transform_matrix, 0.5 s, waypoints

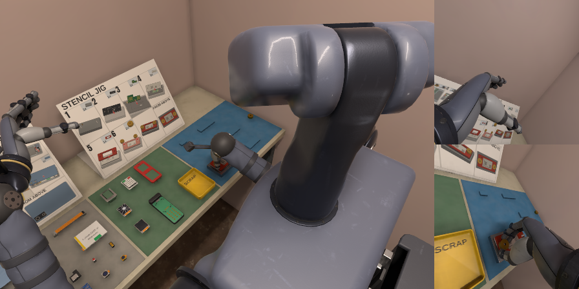R 447 -311 47, 0 0 -100, 65 -76 0, 21, tips 14 29 124, 24 65 125, 6 64 124, -9 42 57, -22 42 51. L 586 74 441, 18 -98 -9, -95 -15 -29, 96, tips 15 12 123, 21 -106 124, 4 -106 125, -13 -107 122, -28 -104 102. Base. Camera -1 225 824, 46 -55 -70, -77 -64 0
right matrix: 0.758 0.653 0.003 0.447 0.653 -0.758 -0.003 -0.311 0.000 0.004 -1.000 0.047; gripper: 0.021; thumb: 0.014 0.029 0.124; index: 0.024 0.065 0.125; middle: 0.006 0.064 0.124; ring: -0.009 0.042 0.057; little: -0.022 0.042 0.051
left matrix: -0.269 -0.946 0.180 0.586 -0.135 -0.148 -0.980 0.074 0.954 -0.287 -0.087 0.441; gripper: 0.096; thumb: 0.015 0.012 0.123; index: 0.021 -0.106 0.124; middle: 0.004 -0.106 0.125; ring: -0.013 -0.107 0.122; little: -0.028 -0.104 0.102
base: 0.000 0.000 0.000

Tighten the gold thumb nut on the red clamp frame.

right matrix: -0.006 1.000 0.002 0.447 1.000 0.006 -0.005 -0.311 -0.005 0.002 -1.000 0.046; gripper: 0.034; thumb: 0.015 0.022 0.124; index: 0.024 0.071 0.125; middle: 0.006 0.071 0.125; ring: -0.009 0.040 0.063; little: -0.022 0.041 0.055
left matrix: -0.269 -0.946 0.180 0.587 -0.135 -0.148 -0.980 0.074 0.954 -0.287 -0.088 0.441
